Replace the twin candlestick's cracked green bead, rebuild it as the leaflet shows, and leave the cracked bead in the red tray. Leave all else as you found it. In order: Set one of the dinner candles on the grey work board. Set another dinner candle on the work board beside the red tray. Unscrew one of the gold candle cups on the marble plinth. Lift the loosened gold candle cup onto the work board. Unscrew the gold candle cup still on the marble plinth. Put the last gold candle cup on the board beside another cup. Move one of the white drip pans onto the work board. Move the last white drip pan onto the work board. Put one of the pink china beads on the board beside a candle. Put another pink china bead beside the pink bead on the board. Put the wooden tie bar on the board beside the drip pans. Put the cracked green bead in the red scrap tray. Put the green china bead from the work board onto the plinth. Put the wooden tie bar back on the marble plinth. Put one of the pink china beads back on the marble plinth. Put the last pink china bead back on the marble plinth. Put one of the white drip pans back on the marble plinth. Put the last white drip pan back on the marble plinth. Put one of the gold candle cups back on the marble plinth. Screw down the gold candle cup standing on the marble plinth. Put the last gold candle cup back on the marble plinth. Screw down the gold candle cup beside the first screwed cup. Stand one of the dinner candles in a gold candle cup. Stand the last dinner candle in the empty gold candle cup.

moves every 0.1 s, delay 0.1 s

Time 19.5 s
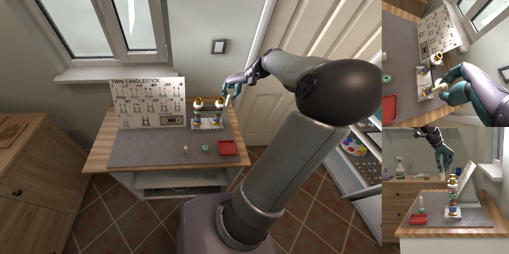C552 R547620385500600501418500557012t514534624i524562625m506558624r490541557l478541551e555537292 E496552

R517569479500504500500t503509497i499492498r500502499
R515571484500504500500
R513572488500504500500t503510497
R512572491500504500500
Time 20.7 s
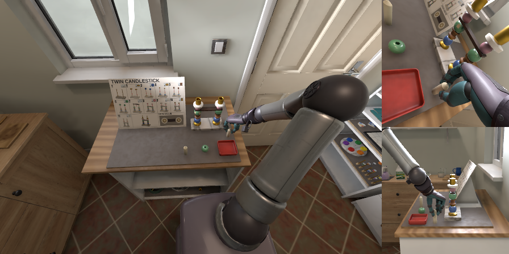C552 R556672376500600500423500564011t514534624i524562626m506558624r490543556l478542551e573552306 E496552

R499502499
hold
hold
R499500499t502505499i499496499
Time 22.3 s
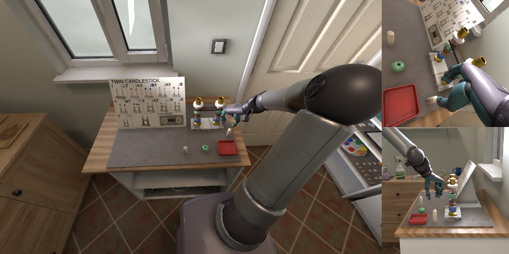C552 R549650374500600500424500565041t515519624i524575625m506575625r490541564l478540559e562541295 E496552

R474473500500524500500r500499501
R476476501500533500500r500499501
R479480502500537500500
R481483503500539500500
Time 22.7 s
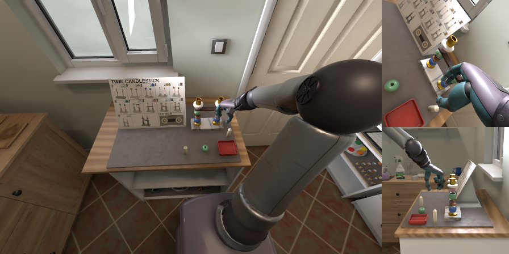C552 R540642374500600499446500584041t515519624i524575626m506575625r490540566l478539560e551535286 E496552

R484485504500535500500
R487487504501531500500
R489489504501527500500
R489490504501526500500
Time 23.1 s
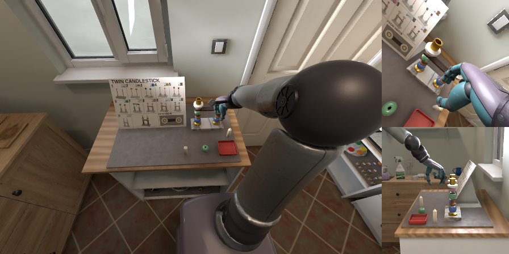C552 R535637376500600499484501599041t515519624i524575626m506575625r490540566l478539560e540531280 E496552

R489490504500525500500
R489490505500526500500
R489490506500528500500
R489490506500529500500
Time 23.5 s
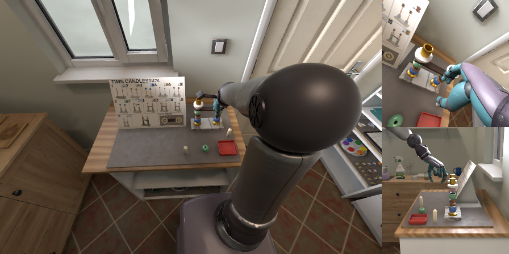C552 R531634377500600499514501599041t515519624i524575626m506575625r490540566l478539560e530531278 E496552

R488489507501530500500
R487488508501534499500e461508506
R482485512501545499500e449515514
R478483517500556499500e439524525
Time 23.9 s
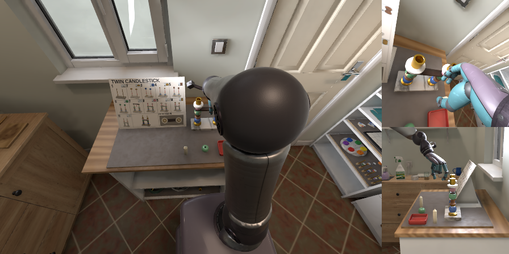C552 R527630380500600499549501587041t515519624i524575626m506575625r490540566l478539560e519533278 E496552

R474482520501563500500e436534537
R473484522500565500500e440544548
R473487523500565500500
R475491524499563501500
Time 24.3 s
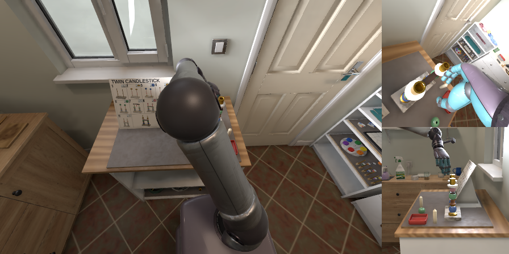C552 R519624387500600501595499531041t515519624i524575626m506575625r490540566l478539560e499543289 E496552

R478497523499557501500
R482503520499547501500
R489508514499534501500
R494510507499522502500
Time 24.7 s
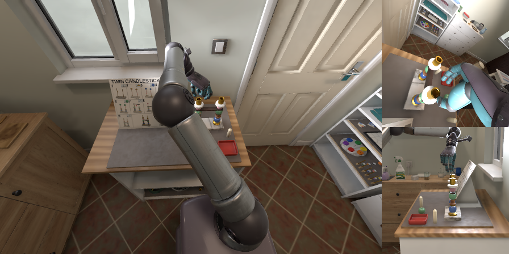C552 R511623395501600501595499468041t515519624i524575626m506575625r490540566l478539560e490562310 E496552

hold
R501504500500505501500
hold
hold
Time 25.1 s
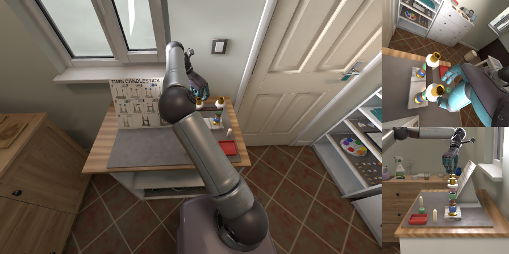C552 R510625396501600500589500455041t515519624i524575626m506575625r490540566l478539560e491569318 E496552

hold
R501499499
hold
R501501499
R501506499
R501511498
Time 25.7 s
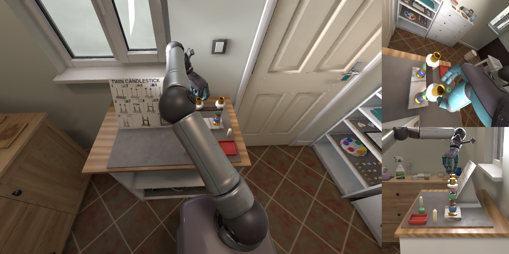C552 R510625397500600500589500454041t515519624i524575626m506575625r490540566l478539560e491569319 E496552

R501516498
R501516499
R501512499
R501507499t500509500i500490500m500491500
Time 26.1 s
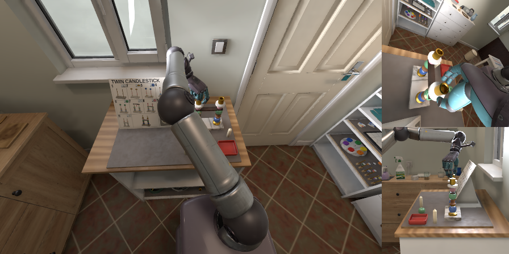C552 R510631397500600500589500454041t515519624i524575626m506575625r490540566l478539560e490570319 E496552

R501503499t500512500i500488500m500488500
Rt500505500i500498499m500495500
Rt501507499i499497499m500498499r500500499l501500499
R501500499t502516496i498492498m500494497r500500497l500500497
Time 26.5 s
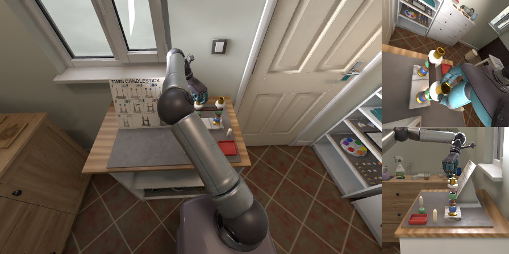C552 R510632397500600500589500454027t515526624i524568625m506567625r490540566l478539560e490571319 E496552

Rt502518495i499490498m499492497l501500497
Rt502515496i499492498r500500497
Rt502517495i499490497m500491497r500500497l501501498
Rl500500498
Rt502518494r500500497l500500498
R502500499t501519494r500500497l500500498
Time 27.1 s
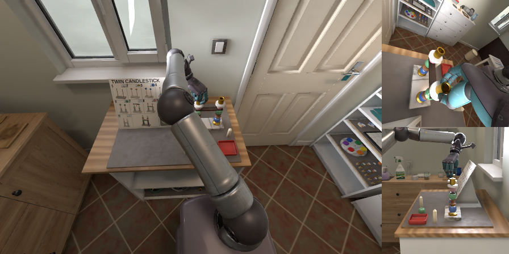C552 R510632396500600500589500454023t515528624i524566625m507566625r490540561l479540555e490571319 E496552

Ri498490497m499491497l500501498
R502500498t502520494i498489497r500501498l500501498
Rt502522493i498488497m499490497l500501498
Rt502524491i498487496m500489496r500501498
Rr499501499l500501499
Rm500490496r499501499
Rr499501499
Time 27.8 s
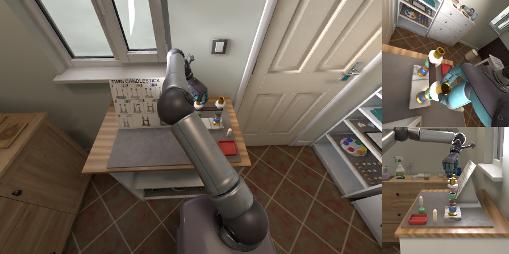C552 R510632396500600500589500454022t515528624i523565625m506565625r490542556l478542551e490570318 E496552

R502501499500499501500
R502502499500496501500
R502503498500490500500
R501503498500484500500
R501503499500473500500
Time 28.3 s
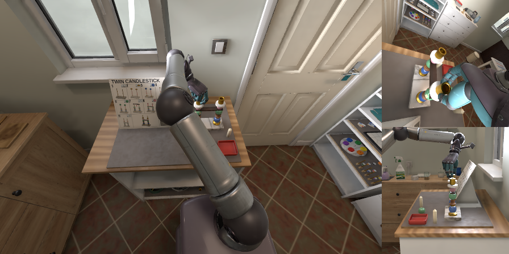C552 R510632396500600500592500461022t515528624i523565625m506565624r490542556l478542551e490569318 E496552

R501502499500463500500
R501502499500456500500
R501502499500453500500
R501502498500463500500
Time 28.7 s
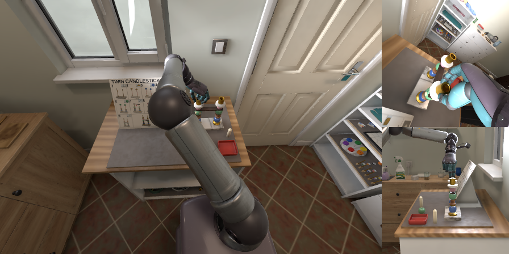C552 R511632397500600500600500502022t515528624i523565625m506565624r490542556l478542551e488561309 E496552

hold
R501503499500491500500
hold
hold
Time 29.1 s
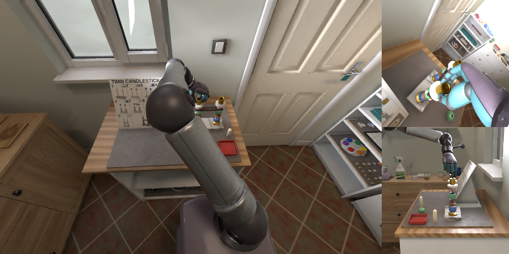C552 R510632397500600500596500527022t515528624i523565625m506565624r490542556l478542551e490555302 E496552

hold
R501502499500485500500t501524492m500492497r500501500
R502502499500469500500i499489497m500492498
R502502499500452500500t501523493
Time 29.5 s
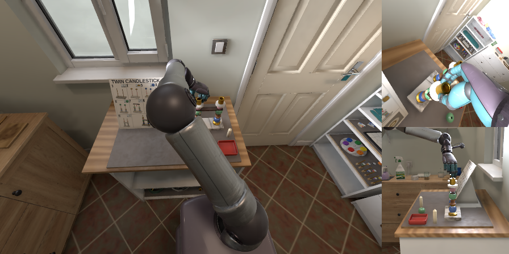C552 R511632397500600500593500536022t514527624i523565625m506565624r490542556l478542551e490554301 E496552

R502502498500443500500
R502502498500438500500
R501502498500437500500
R501502498500443500500
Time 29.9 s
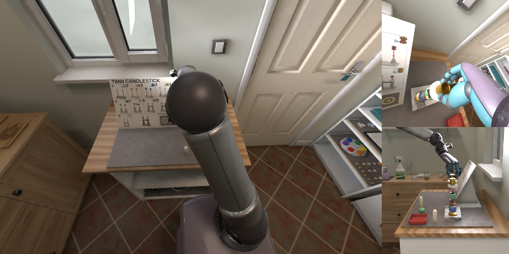C552 R510632397500600499552501585022t514527624i524565625m506565625r490543556l478542551e502543293 E496552

R501502498501451500500
R501502499501457500500
R502502499501460501500
R502502499500461501500
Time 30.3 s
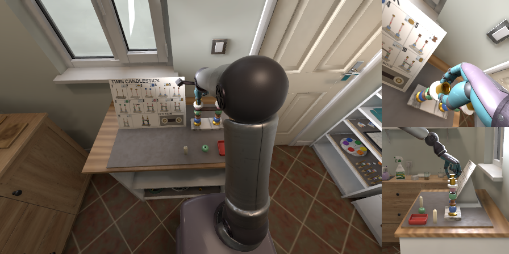C552 R510632397501600499497501600022t514528624i524565625m506565625r490543556l478542551e522537293 E496552

R502502499500461501500
R501502499500457500500
R501501499500449501500
R501501499500441501500
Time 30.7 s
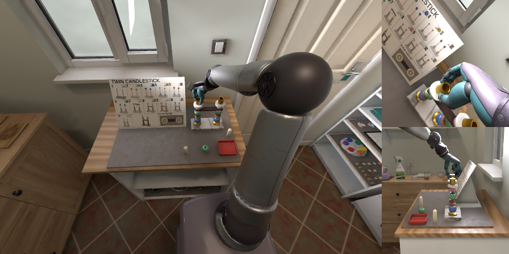C552 R510632397501600499451501587022t514528624i524565625m506565625r490543556l478542551e541538298 E496552

R501500499500436502500
R501500499500435502500
R501500499500435502500
R501500499500435501500
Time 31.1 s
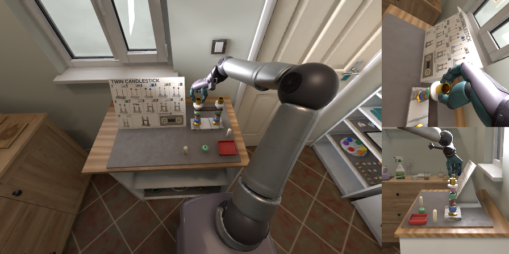C552 R510632397501600500405501531022t514527624i524565625m506565625r490543556l478542551e558548310 E496552

R501500499500435501500
R501500499500438501500
R501500499499444501500
R501500499499463500500t501512497i499494498m500496498
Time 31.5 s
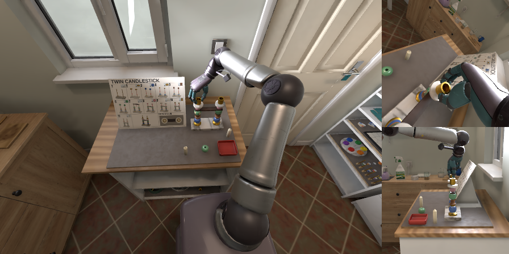C552 R510632396500600501409500458022t514528624i524565625m506565625r490543556l478542551e560565326 E496552

R500500499499496500500t500501500i500499500m500499500
R500500499500529499500t500498500i500502500m500502500
R501500498500552500500t499496500i500504500m500504500
R501499498500563500500t500495500i500506500m500506500r500499502l500499501
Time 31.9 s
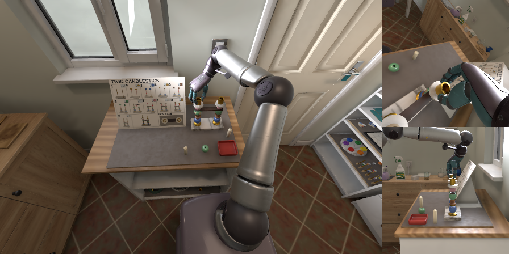C552 R510632396500600500409500458026t514525624i524567625m506567625r490543556l478542551e558569330 E496552

R501499498500568500500t501496500l501498503
R501499499500570500500t501498500r500498506l501498506
R501499499501571500500r500499504l500500504
R502499500501568500500l500500502
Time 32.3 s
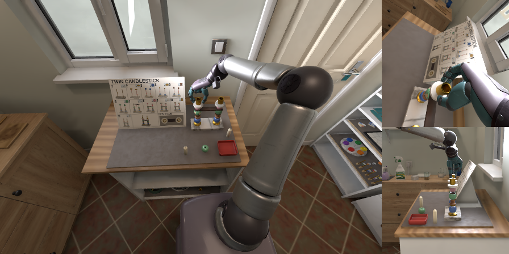C552 R510632396501600499406501535036t515521624i524572625m506572625r490541561l479540556e561552313 E496552

R502499499502562500500r500500502l500500502
R501499500502556500500
R501498500502550500500r500500502
R500497500501545500500r500500502l501500501
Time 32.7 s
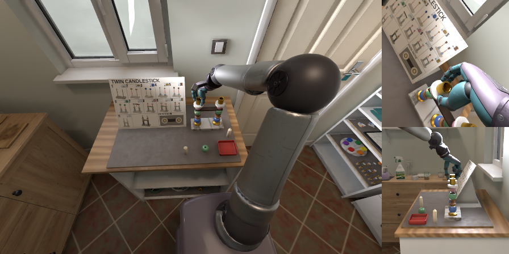C552 R510633396501600499453502588036t515521624i524572625m506572625r490541563l478540558e546539300 E496552

R500496499501542500500r500500502
R500497500501541500500r500500502
R500497500501543499500l500499501
R501497500501545499500
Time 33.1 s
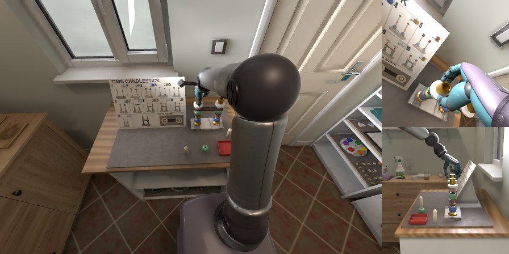C552 R510633396499600498502502600036t515521624i524572625m506572625r490541566l479540559e527536294 E496552

R500497500501548499500
R501497500501555499500
R501497500501563498500
R500497500501568498500
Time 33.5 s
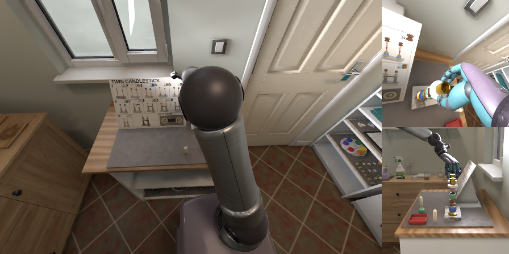C552 R511633396498600499558502582036t515521624i524572625m506572625r490540566l478539560e508540293 E496552

R500497500500570498500t500507500i499495500m500495500
R500498499500570499500t500510500
R500499498500569499500t500504500i500495500m500495500
R500499498499563499500t501498500i500495500m500495500
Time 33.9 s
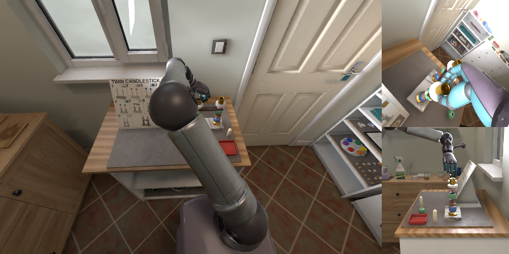C552 R511632397499600501599501513028t514525625i523568625m506568625r490540566l478539560e491554303 E496552

R500500499499549499500t502504499i500499499m500499499
R500500499499516500500t502513497i499496499m500496498r500500498l501500498
R500499498499481500500t502521494i499493497m500493496r500500497
R501498497500454500500t503523493i499491497m500490496l501500497
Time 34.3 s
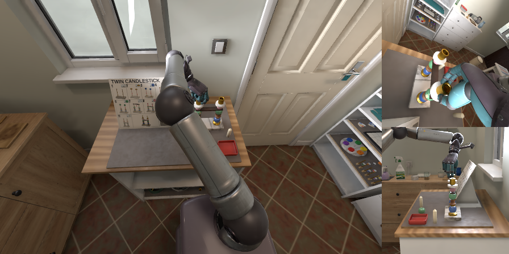C552 R511632396500600500595500468024t515527624i523565625m506566625r490540565l479539559e490567315 E496552

R501498498500439500500i499491497r500500497
R502498498500432500500t500521494r500500497l501501497
R502498498500430500500
R501498498500429500500r500500497l500500498
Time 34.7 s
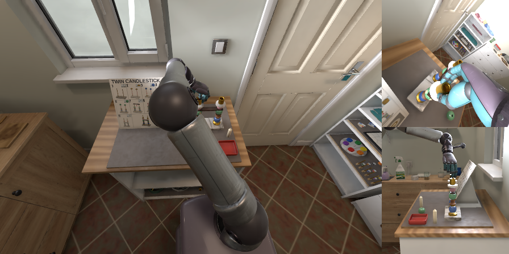C552 R511632397499600500593501537022t517527624i524564624m506565624r490540561l479540555e491554302 E496552

R501498498501431499500t499521493l500500498
R501499498501438500500
R502499498501445500500t498521493r500501497l500501498
R502499499501451500500
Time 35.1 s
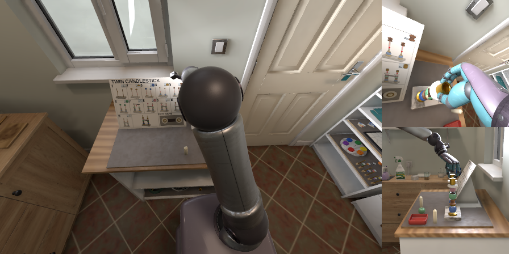C552 R510632397500600499540501592022t517528624i524565625m506566624r490540559l479540553e507540292 E496552

R502499499501455500500
R502498499501457500500
R502498499501459500500m499490497r500501499l500501499
R502499499501457501500
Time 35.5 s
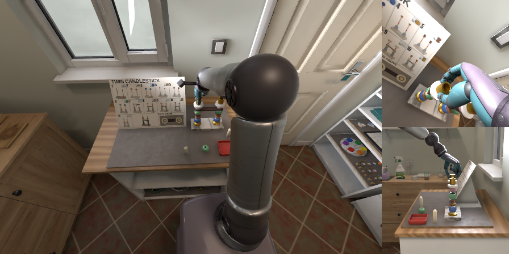C552 R510632396501600499488501599022t516528624i524565625m506566624r490541557l479541552e526536294 E496552

R502499499501454501500
R502498500500451501500t499520494i499490497m500489496r499502499
R502498500500445502500
R502498500500438502500
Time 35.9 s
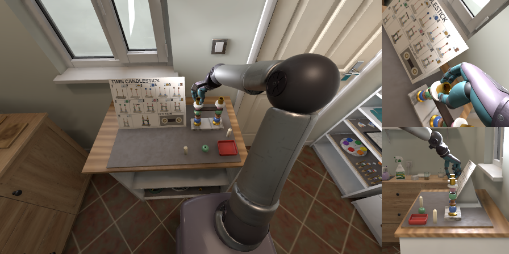C552 R510632396502600499438502579022t515528624i524565624m506566625r490543556l478541551e545539300 E496552

R502497500500432502500
R502497500501430502500
R502498500500429502500
R502498500500430502500
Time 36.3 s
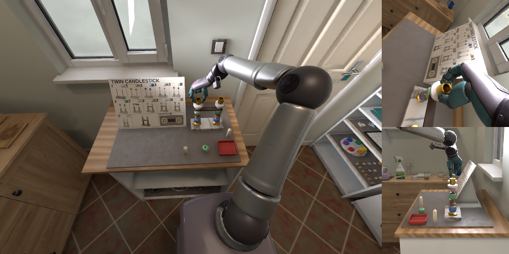C552 R510632396501600500401501512022t515527624i524564624m506566625r490543556l478542551e561552313 E496552

R501498500500435501500
R501498500500443501500
R501498500499460500500
R500498500499478500500
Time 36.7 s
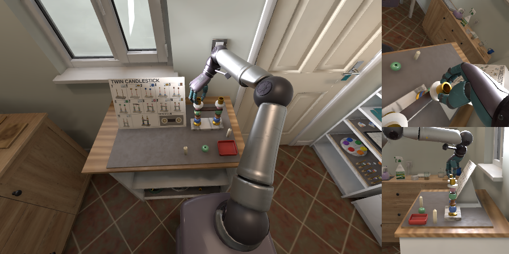C552 R510632396500600501419500442022t515528624i524564624m506566625r490543556l478542551e558569330 E496552

hold
hold
hold
R500498500500516500500t499518494i498493498m500492497
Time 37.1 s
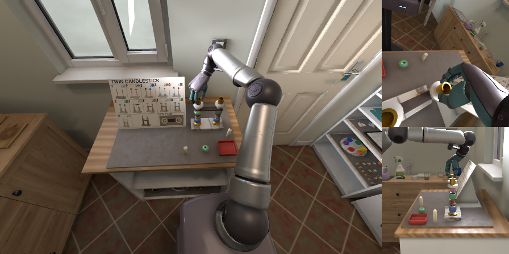C552 R510632396500600500426500432022t515528624i524564624m506566625r490543556l478542551e554573334 E496552

R499498500500534500500t500508498i499497499m500496499
R499498500501552500500t500499500i500501500m500501500
R499498500501562501500t500497500i500503500m500503500
R500498500500568501500t500496500i500504500m500505500
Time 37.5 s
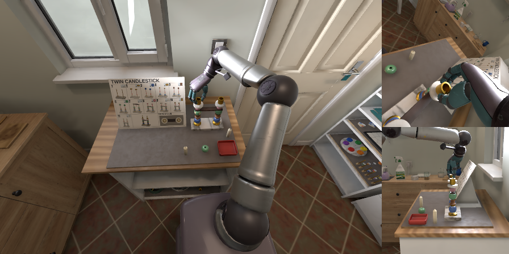C552 R510632396501600500406501467026t514525624i525566625m506566625r490543556l478542551e559567328 E496552

R501499499500570501500
R501499498500570500500t501498500
R502500498501569500500
R502500499501564500500r500499501l500500501
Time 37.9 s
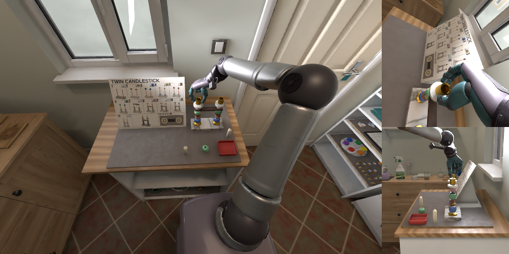C552 R509632397501600499412501547033t515522624i525569625m506571625r490543556l478542551e560549311 E496552

R502499499501557500500i500501500r500498504l500499504
R501498500501552500500i499502501l500499503
R501498500501547500500m500501500r500498506l501498505
R500497499501543500500r500500504l501500503
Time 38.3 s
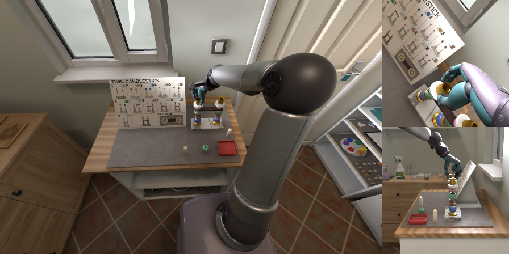C552 R510633397500600499461501592034t515522624i524571625m506571625r490541559l478540554e543538299 E496552

R500497499501541499500i500501500r500500504l500500503
R500498499501542499500r500500502l500500502
R501498500501544499500r500500502
R501498500501547499500r500500502l501500501
